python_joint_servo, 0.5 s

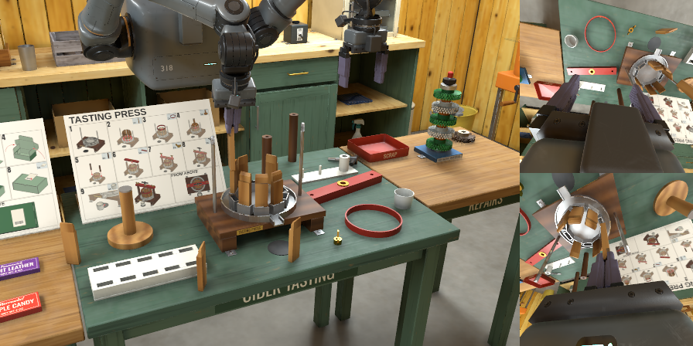R joints 129 1 -129 83 -57 61 1, 472 -15 1083, -31 5 -95, -18 -98 1, 6. L joints 145 32 -140 89 -78 44 131, 518 315 1175, 0 0 -100, 0 -100 0, 94. Torso joints 549. Base. Camera 1594 -434 1518, -83 36 -42, 40 92 1
right.servo_j([2.251, 0.018, -2.258, 1.440, -0.999, 1.071, 0.013])
right.gripper.move(0.006)
left.servo_j([2.525, 0.560, -2.442, 1.552, -1.360, 0.768, 2.292])
left.gripper.move(0.094)
torso.move(0.549)
base.move(0.000, 0.000, 0.000)

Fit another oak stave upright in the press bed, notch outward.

right.servo_j([2.180, -0.041, -2.258, 1.482, -0.945, 1.008, -0.066])
right.gripper.move(0.000)
left.servo_j([2.526, 0.561, -2.442, 1.552, -1.360, 0.768, 2.291])
